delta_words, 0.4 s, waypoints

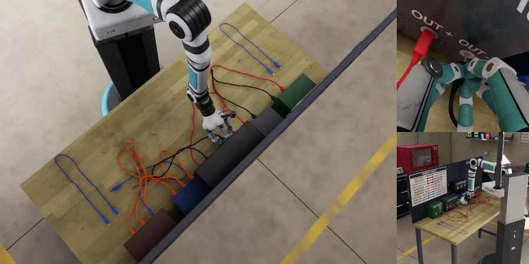R 162 1295 385, 48 65 -58, -86 23 -45, 5, tips 0 -9 144, 9 -3 143, 5 7 143, -4 14 146, -12 -9 146. Base. Camera 1351, 4 95 31, 100 -4 0

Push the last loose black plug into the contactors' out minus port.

R right 13 near 13 tipaway 0 open 4t500516489i476507481m486480481r514473478l527515478 B500500500
